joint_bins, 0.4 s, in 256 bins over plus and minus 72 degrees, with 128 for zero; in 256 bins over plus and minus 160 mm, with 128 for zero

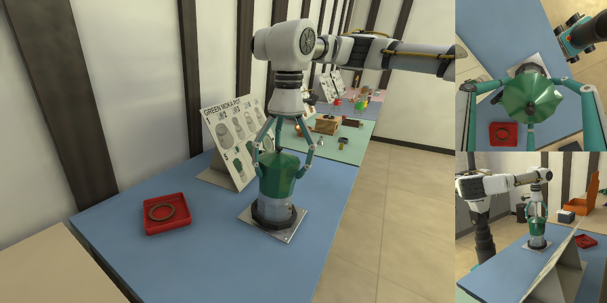R joints 102 31 -91 98 -83 91 132, 497 -37 154, -1 1 -100, -42 91 1, 93, tips 0 -53 199, 42 26 199, -49 27 199. Torso joints 286. Camera 373 439 419, 46 -78 -41, -86 -51 0

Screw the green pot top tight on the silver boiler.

128 128 128 128 128 128 128 142 127 106 130 150 136 131 104 147 131 128
